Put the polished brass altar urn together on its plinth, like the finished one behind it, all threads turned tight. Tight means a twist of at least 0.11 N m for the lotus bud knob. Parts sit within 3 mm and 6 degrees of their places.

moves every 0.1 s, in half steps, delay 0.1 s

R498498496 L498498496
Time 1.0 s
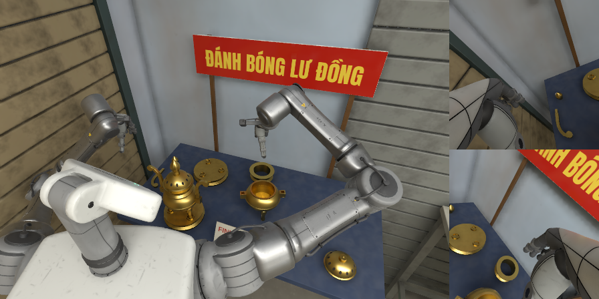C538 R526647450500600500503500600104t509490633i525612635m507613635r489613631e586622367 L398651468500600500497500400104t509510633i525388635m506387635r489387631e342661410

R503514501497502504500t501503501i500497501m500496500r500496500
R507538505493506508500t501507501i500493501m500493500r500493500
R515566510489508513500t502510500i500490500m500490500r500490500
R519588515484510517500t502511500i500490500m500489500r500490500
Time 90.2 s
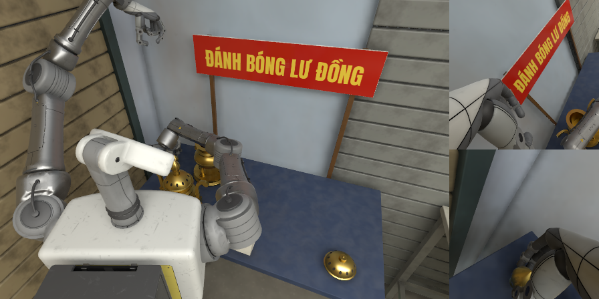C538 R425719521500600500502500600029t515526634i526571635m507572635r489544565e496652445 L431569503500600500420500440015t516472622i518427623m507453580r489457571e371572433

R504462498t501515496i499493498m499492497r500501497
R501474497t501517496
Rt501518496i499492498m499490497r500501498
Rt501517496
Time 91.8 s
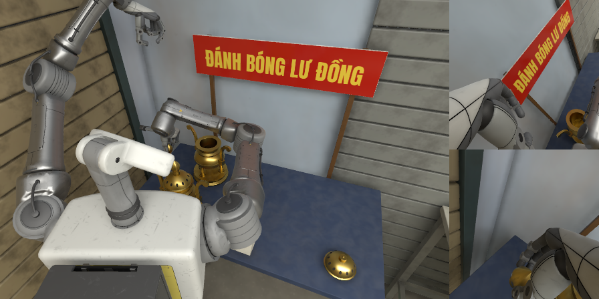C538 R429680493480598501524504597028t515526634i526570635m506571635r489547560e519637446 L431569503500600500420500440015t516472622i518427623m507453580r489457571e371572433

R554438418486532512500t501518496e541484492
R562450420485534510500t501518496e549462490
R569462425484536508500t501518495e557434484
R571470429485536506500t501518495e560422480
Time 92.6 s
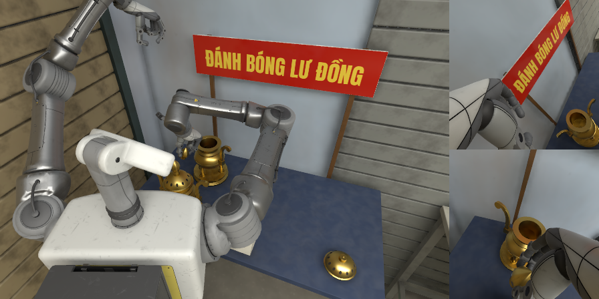C538 R456666463467594498566525571028t515526634i526570635m506571635r489547560e542612437 L431569503500600500420500440015t516472622i518427623m507453580r489457571e371572433

R582504446484538499500t500517496e557462461
R583508447484538499500t500518495m500491496e554476461
R582512450485538497500t500518495e555494462
R582514450485538497500t500518495e557506461
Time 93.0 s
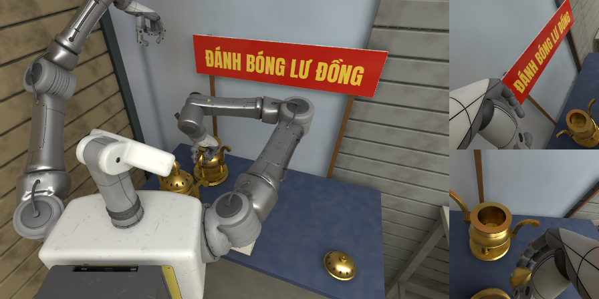C538 R473667452466594497583532547028t515526634i526570635m507571635r489547560e554607428 L431569503500600500420500440015t516472622i518427623m507453580r489457571e371572433

R582516450487538496500t500518496
R582518450487538496500t500518496
R582520450486538494500t500518496
R583520452486538494500t500518496
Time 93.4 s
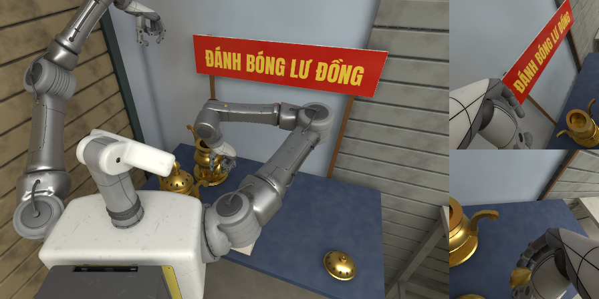C538 R491671442467594498592533520028t515526634i526570635m507571635r489547560e567609418 L431569503500600500420500440015t516472622i518427623m507453580r489457571e371572433

R581520453487538493500t500518495
R581522453488538495500t500518495
R580520451488538495500t500518495
R580520451489538492500t500518496
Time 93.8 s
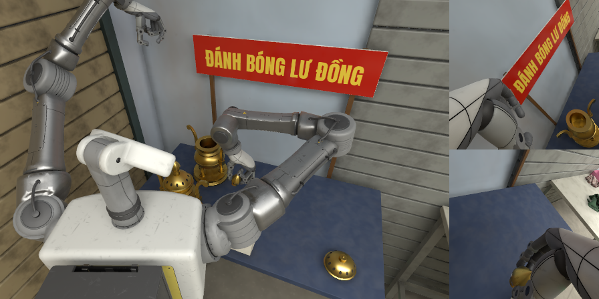C538 R508676432470595498595530491028t515526634i526570635m507571635r489547560e578611405 L431569503500600500420500440015t516472622i518427623m507453580r489457571e371572433

R579520452489538492500t500518496e543496430
R578522450489538492500t500518496
R576520451492538493500t500518495
R576518451492538493500t500518495
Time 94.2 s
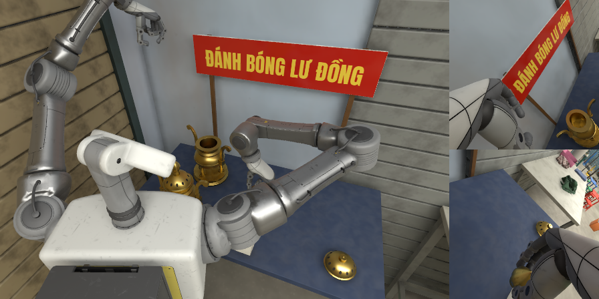C538 R526681422474596499590524463028t515526634i526570635m507571635r489547560e587610388 L431569503500600500420500440015t516472622i518427623m507453580r489457571e371572433

R576518451491538491500t500518495
R575518449491538491500t500518495
R573518450493538490500t500518496
R575516449494538492500t500518496
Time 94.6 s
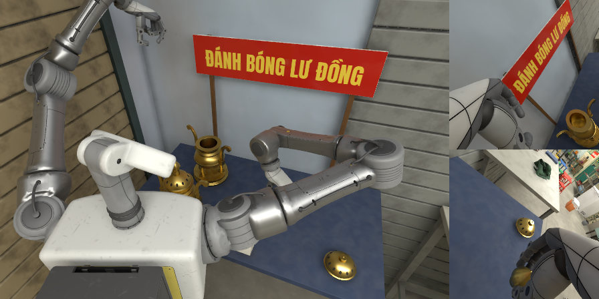C538 R542686412479598500577517438028t515526634i526570635m507571635r489547560e592608372 L431569503500600500420500440015t516472622i518427623m507453580r489457571e371572433

R572516449494538492500t500518496
R571514447494538492500t500518495m500491497
R571514447494538489500t500518495
R572512449494538489500t500518495
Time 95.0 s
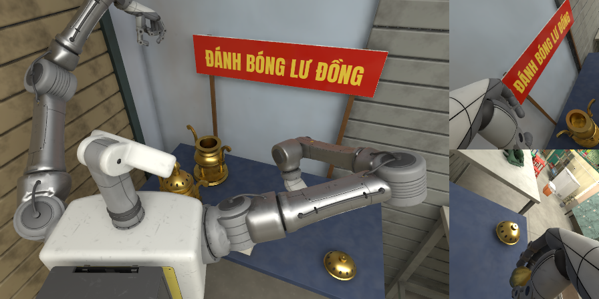C538 R559690402484599501557510418028t515526634i526570635m507571635r489547560e593604356 L431569503500600500420500440015t516472622i518427623m507453580r489457571e371572433

R571512447495538491500t500518495
R571512445495538491500t500518495
R570510443497538490500t500518496
R570508443497538490500t500518496
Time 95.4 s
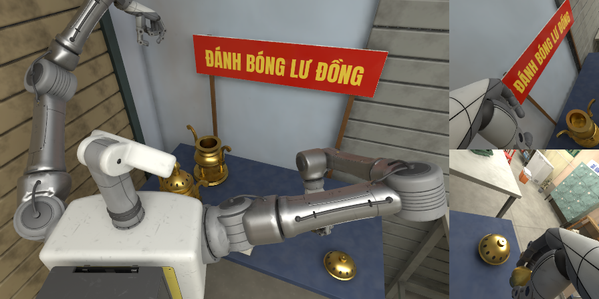C538 R574693390491600501532504405028t515526634i526570635m507571635r489547560e591599344 L431569503500600500420500440015t516472622i518427623m507453580r489457571e371572433

R568508444496538488500t500518496
R564510446496536488500t500518495
R553518454498530492500t500518495
R539528466499522494500t500518495
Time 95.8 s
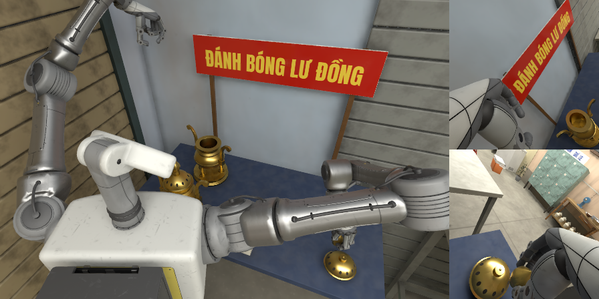C538 R589696379498600500505500400028t515526634i526570635m507571635r489547560e589596337 L431569503500600500420500440015t516472622i518427623m507453580r489457571e371572433

R519536481t500518495
R505538493499504498500t500518496
R499524498t500518496
Rt500518496
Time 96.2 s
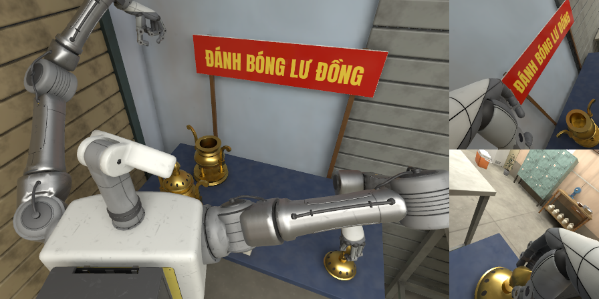C538 R594704376500600500498500400028t515526634i526570635m507571635r489547560e590598340 L431569503500600500420500440015t516472622i518427623m507453580r489457571e371573433

Rt500518495
Rt500518495
Rt500518495
Rt500518495
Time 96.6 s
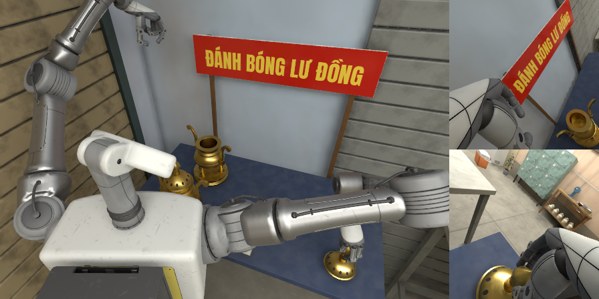C538 R593704376500600500498500400028t515526634i526570635m507571635r489547560e590598340 L431569503500600500420500440015t516472622i518427623m507453580r489457571e371572433

Rt500518495
R497498499t500518496
Rt500518496
R497496499t500518496
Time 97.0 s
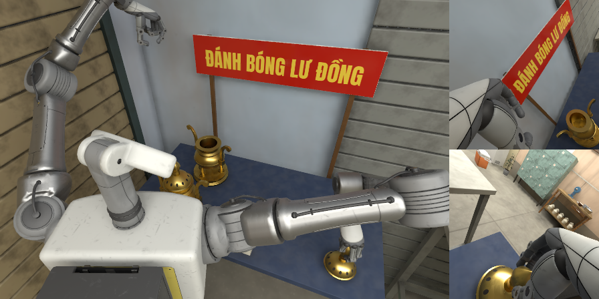C538 R593704376500600500498500400028t515526634i526570635m507571635r489547560e590598340 L431569503500600500420500440015t516472622i518427623m507453580r489457571e371572433

Rt501518495
Rt501518495
R496500497t501518496
R495504496t500517496
R495508496t500517496i498493499
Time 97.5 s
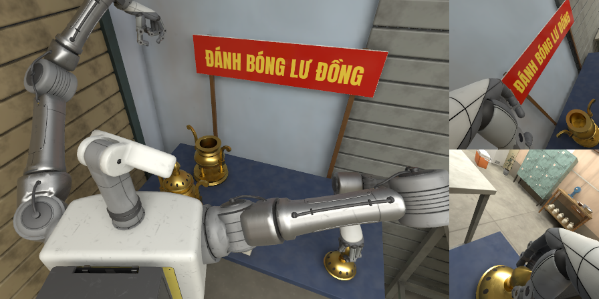C538 R593705376500600500498500400028t515526634i526570635m507571635r489547560e591598340 L431569503500600500420500440015t516472622i518427623m507453580r489457571e371572433

R498508496t501517496
R499506498500522500500t501517496
R497502499500564500500t500517496i499493498
R497500499500596500500t500517496
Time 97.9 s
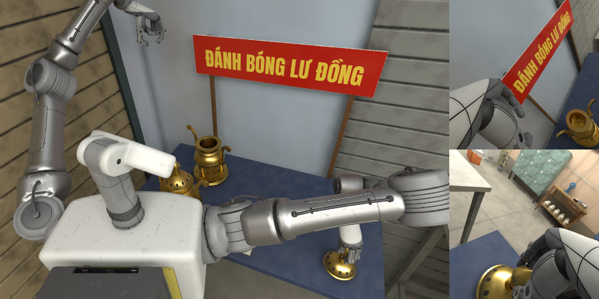C538 R593706376500600500478500403029t515526634i525570636m507571635r489547560e591599341 L431569503500600500420500440015t516472622i518427623m507453580r489457571e371572433

R497500499500608500500t500516496
R497500499502608499500t500517496e496496480
R499498498502608499500t500516496
R499498498503608501500t500516496
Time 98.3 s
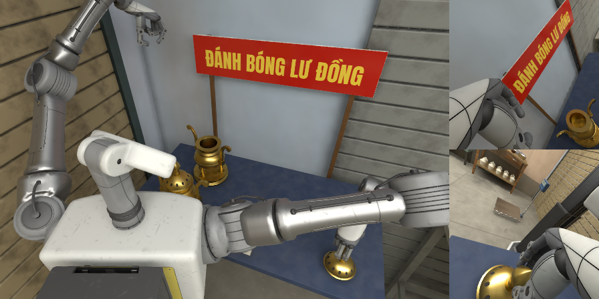C538 R592706376500600499416500446028t515526634i526570636m507572635r489547560e590597337 L431569503500600500420500440015t516472622i518427623m507453580r489457571e371573433

R499498498503610501500t500516496
R499498498502610499500t500516496e481476456
R499496498502608499500t500516496
R499496498502608499500t500516496
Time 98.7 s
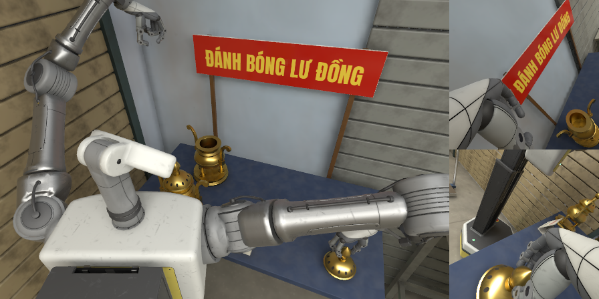C538 R592706376500600499402500521029t515526634i526570636m507571635r489547560e586592328 L431569503500600500420500440015t516472622i518427623m507453580r489457571e371572433

R498496496502610499500t500516496e468478435
R498496496502610499500t500508498i499496499m500495498
R498496496503610501500t500501500i500501500m500499500
R498494496502586499500t500499500m500501500
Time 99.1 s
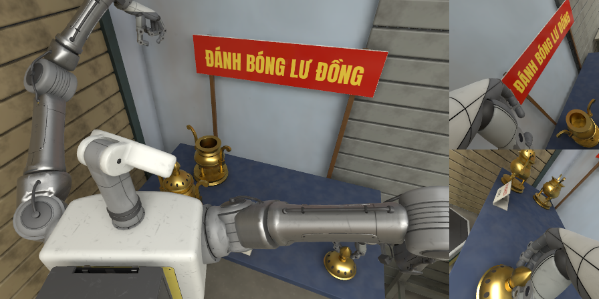C538 R593706376500600499446500584030t514525634i526571636m507572635r489547560e578588314 L431569503500600500420500440015t516472622i518427623m507453580r489457571e371572433

R497492495502544499500i500501500m500501500
R498492496i500501500m500501500
R500494500t500499500i500501500m500501500
Rt499496500i500505500m500505499
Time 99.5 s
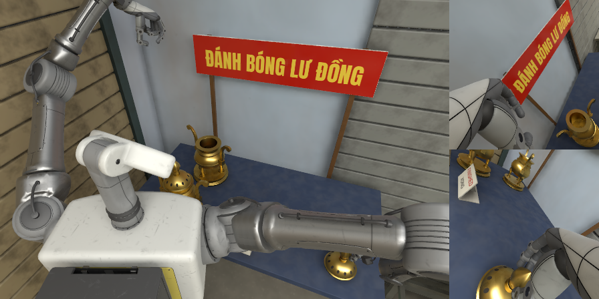C538 R593705376500600500464500593032t514524634i526572636m507574636r489547560e575587309 L431569503500600500420500440015t516472622i518427623m507453580r489457571e371572433

Ri500507500r500498505
Rt500498500
R496498497r500499506
Rt500502500r500499506
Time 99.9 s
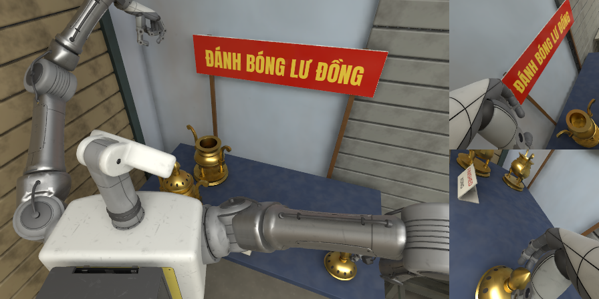C538 R592705376500600500464500593041t514521634i526579636m507579635r489545565e575587309 L431569503500600500420500440015t516472622i518427623m507453580r489457571e371572433

R496498497r500499505
Rr500499504
Ri500499500
hold
hold
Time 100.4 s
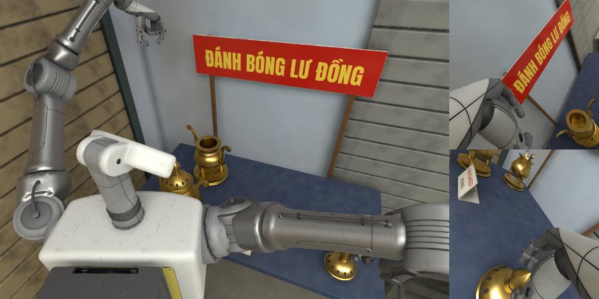C538 R592705376500600500464500593039t514523634i526578636m507579635r489544571e575587308 L431569503500600500420500440015t516472622i518427623m507453580r489457571e371572433

R499498498500456500500e523504540
R499498498500410500500
R502502499498388501500
R500502500498388501500
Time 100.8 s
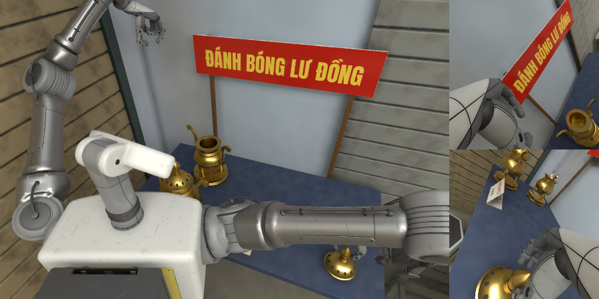C538 R592705376500600501423500563039t514523634i526578636m507579635r489544571e581588320 L431569503500600500420500440015t516472622i518427623m507453580r489457571e371572433

R499500498498388501500e537534566
R498496496500388500500
R499496498499388498500
R497498499497388499500
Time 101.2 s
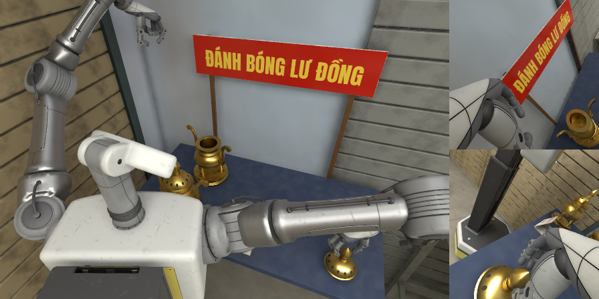C538 R592705376500600501401501488039t514523634i526578636m507579635r489544571e587594331 L431569503500600500420500440015t516472622i518427623m507453580r489457571e371573433

R498500501497388499500
R500500500497386499500
R499498498497386499500
R499496498497388499500
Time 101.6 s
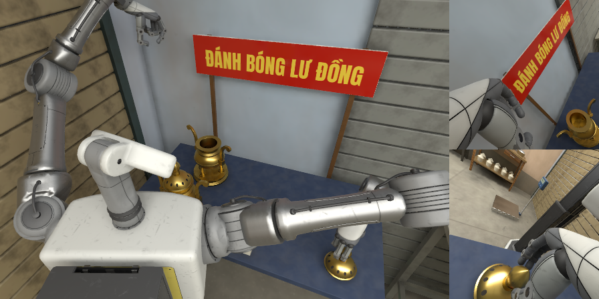C538 R592706376500600501441501419039t514523634i526578636m507579635r489544571e590597339 L431569503500600500420500440015t516472622i518427623m507453580r489457571e371573433

R499496498499388498500
R499498498499388498500
R499498498499388498500e501500497
R499498498499388498500
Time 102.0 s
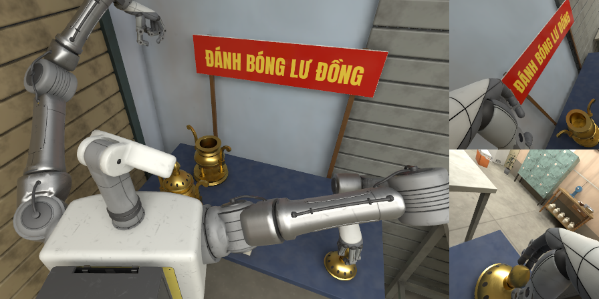C538 R593706376499600500518501402039t514523634i526578636m507579635r489544571e590597340 L431569503500600500420500440015t516472622i518427623m507453580r489457571e371572433

R497496499499388498500
R496496497499388498500t500502500i500497500m499499501
R499496498501388497500t501505500i500494500m499496501e481474460
R499498498501396497500i500494500m500495500
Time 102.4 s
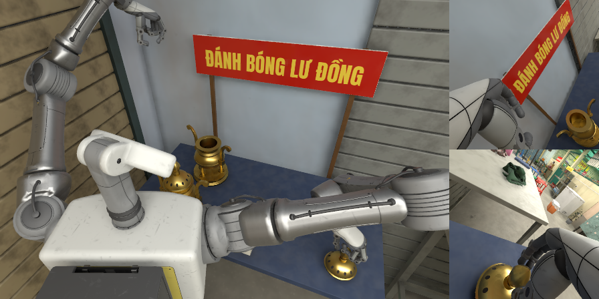C538 R593706376499600500584500446036t514525634i526576636m507578636r489544571e587593334 L431569503500600500420500440015t516472622i518427623m507453580r489457571e371572433

R496496497499432498500t501504500i500494500m500494500
R496498497t501504500i500499499m500494499
R498502501t500499500m500495500
R498504501503508501500t500501500i499496499m500499500
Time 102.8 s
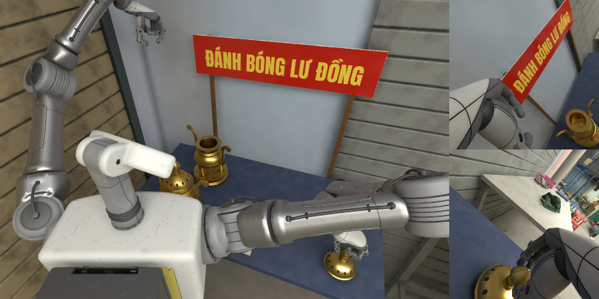C538 R593706376500600499596500473030t515527634i526574635m507572636r489544571e585590330 L431569503500600500420500440015t516472622i518427623m507453580r489457571e371572433

R497502499503544501500t501507498i499492499m500497499r500500499
R497502499500582500500t501515497i499491499m500495498r500500497
R498502501500604500500t502518496i499490498m500492497
R498500501500610500500t501517496r500500497
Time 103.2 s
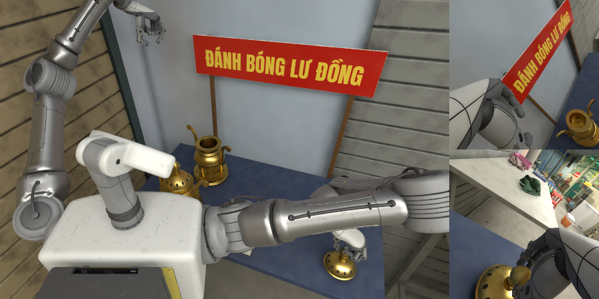C538 R593706376500600500572500431028t515528634i526572636m507572635r489544569e589594336 L431569503500600500420500440015t516472622i518427623m507453580r489457571e371572433

R500500500500610500500t501517496r500500497
R500500500500608500500t501516496r500500497
R502500499500608500500t501516496r500500497
R502502499501610502500t501517496r500501497
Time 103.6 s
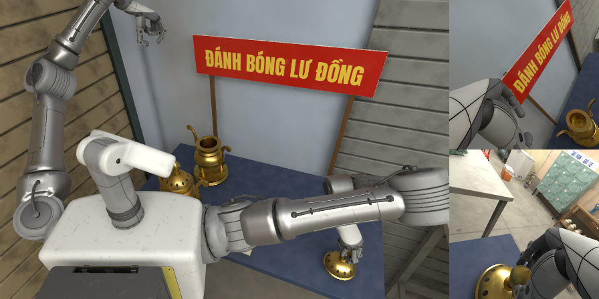C538 R593706376500600500502500400028t515527634i526572636m507571635r489544565e591598341 L431569503500600500420500440015t516472622i518427623m507453580r489457571e371572433

R501502497501610502500t501516496r500501497
R501500497500610500500t501516496r500501497e501504488
R501500497500610500500t501516496r500501497
R501500497502610499500t501517496m500494498
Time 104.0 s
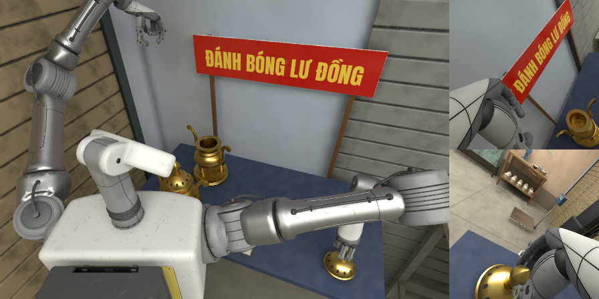C538 R593706376500600499430500429028t515527634i527572636m507571635r489545561e591598339 L431569503500600500420500440015t516472622i518427623m507453580r489457571e371572433

R502500495502608499500t501517496r500501499
R500500496502608499500t501517496
R500500496503610501500t501517496e482480457
R500500496503610501500t501517496
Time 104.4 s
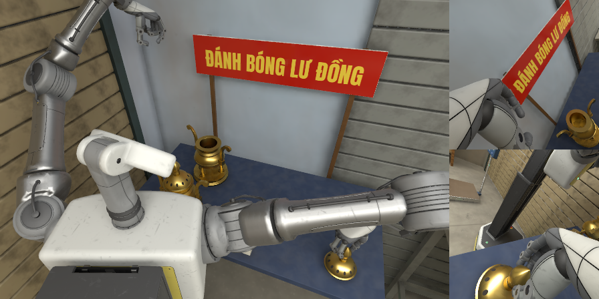C538 R593706376500600500400500499028t515527634i527572636m507571635r489546560e587594332 L431569503500600500420500440015t516472622i518427623m507453580r489457571e371572433

R499500494502610499500t501517496
R499500494500610500500t501513497i499493498m500495498
R499500494500610500500t500504499i499498499m500498499e466480430
R497500495502602499500t500499500i500501500m500501500
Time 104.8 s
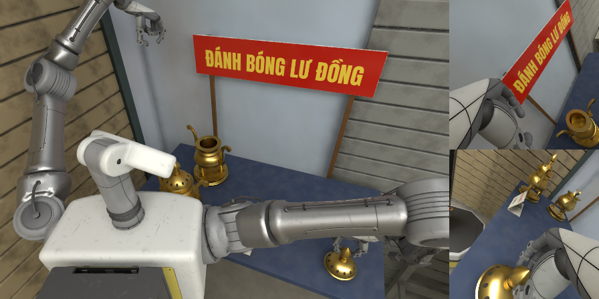C538 R593706376500600499429501570029t515527634i527572636m507571635r489546560e581588320 L431569503500600500420500440015t516472622i518427623m507453580r489457571e371572433

R497498495502566499500
R497494495i500501500m500501500
R499494498502506499500t500499500i500501500m500501500
R499496498t500497500i500503500m500503500
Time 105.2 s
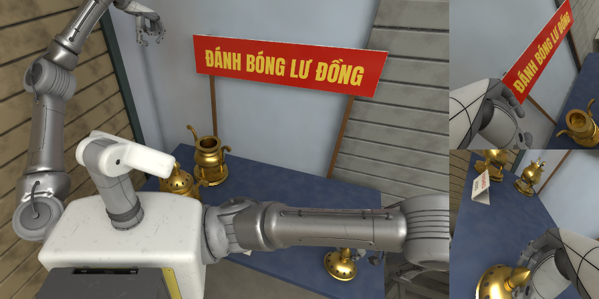C538 R593706376500600500452500588032t514525634i527574636m507573635r489546560e577587313 L431569503500600500420500440015t516472622i518427623m507453580r489457571e371572433

Rt499495500i500506500m500505500r500499503
Rt500497500i499505500r500498506
Rt500499500r500497507
R497498499500492500500t500501500r500499507
